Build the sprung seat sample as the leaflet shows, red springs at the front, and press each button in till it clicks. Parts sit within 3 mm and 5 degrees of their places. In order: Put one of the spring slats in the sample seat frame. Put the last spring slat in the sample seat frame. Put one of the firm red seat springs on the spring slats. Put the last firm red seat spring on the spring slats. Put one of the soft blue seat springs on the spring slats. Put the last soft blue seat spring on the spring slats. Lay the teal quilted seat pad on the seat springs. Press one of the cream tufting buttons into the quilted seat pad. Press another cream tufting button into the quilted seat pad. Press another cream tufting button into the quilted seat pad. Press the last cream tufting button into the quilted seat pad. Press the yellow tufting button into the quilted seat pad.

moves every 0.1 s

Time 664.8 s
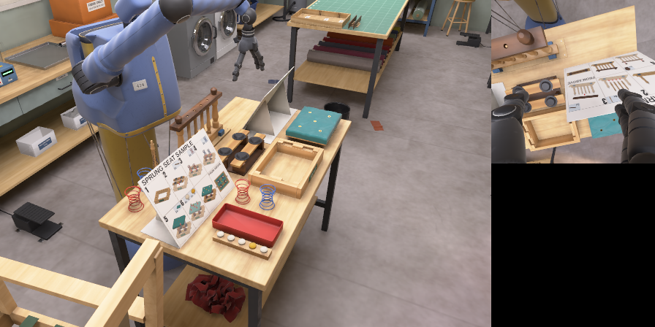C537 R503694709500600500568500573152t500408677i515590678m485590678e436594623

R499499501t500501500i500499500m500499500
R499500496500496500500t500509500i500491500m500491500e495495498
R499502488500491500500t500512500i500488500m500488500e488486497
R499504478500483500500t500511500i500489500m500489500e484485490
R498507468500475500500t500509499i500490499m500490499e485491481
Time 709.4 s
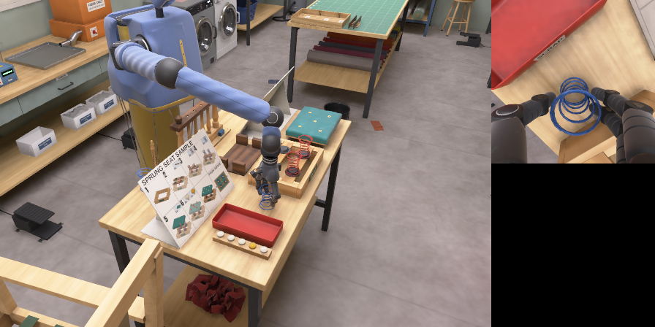C537 R522770563499600500459499591057t500460677i515540678m485540678e427652611

R499502502t500512500i500488500m500488500
Rt500512500i500488500m500487500
Rt500512500i500487500m500487500
R500497501t500502499i500499499m500499499
R500489501t500506497i500497498m500497498
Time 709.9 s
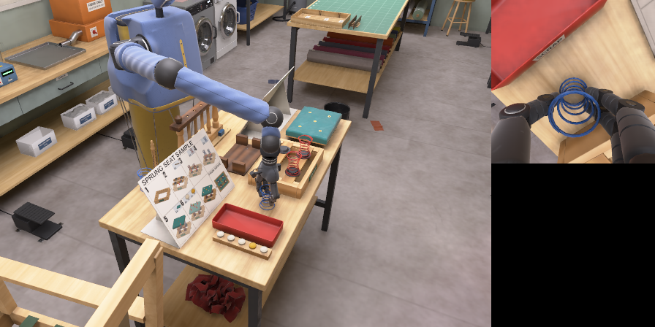C537 R522770563499600500459500591042t500467678i515532679m485531679e427652611

R500478502t500511496i500494497m500494497
R500462503500501500500t500510496e502482506
R499453507t500511497i500490498m500490498e499475507
R495460526500501500500e490475501
R492474546500502500500e482480495
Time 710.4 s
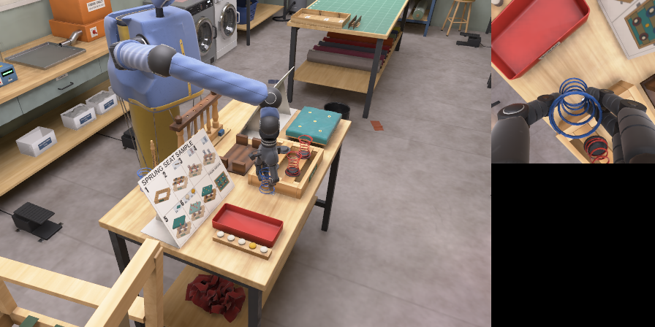C537 R521751571500600500461501592040t500469676i515531678m485531678e422640611

R491486558i500491498e481485494
R491492562501501501500
R494495563501501501500
R500495563501502501500
R508495563
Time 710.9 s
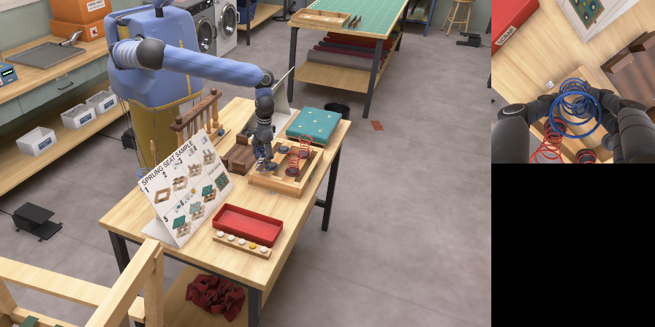C537 R519748601500600499464501593040t500469676i515531678m485531678e413632609

R516495562501501500500
R524495559501502500500e529495519
R530495555e537486529
R536495552501501500500e541491531
R538495548501501500500
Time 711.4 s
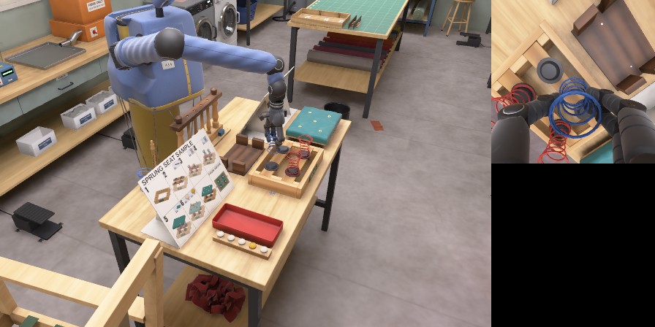C537 R535745634500600500466500594040t500469676i515531678m485531678e429627621

R534497542500501500500
R528500535500501500500
R518506523
R507511511
R501508503
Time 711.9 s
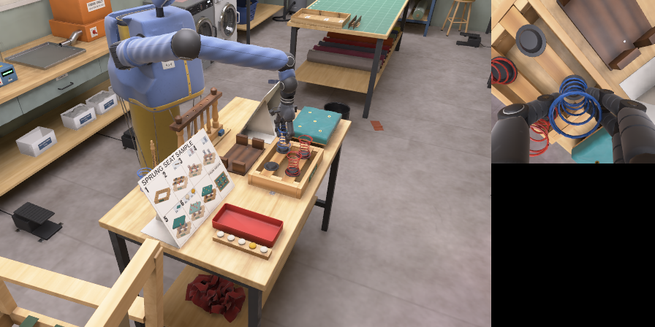C537 R546749646499600500468500595040t500469676i515531678m485531678e442631630

hold
hold
hold
R500506502
R499513501
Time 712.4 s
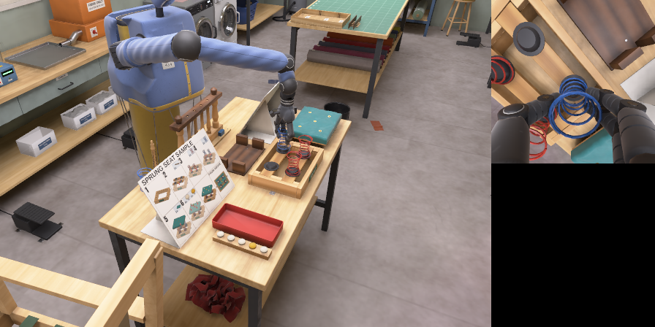C537 R546751647500600500467500595040t500469676i515531678m485531678e442633630

R499514501
R500510501
R500505502
Re502501502
hold
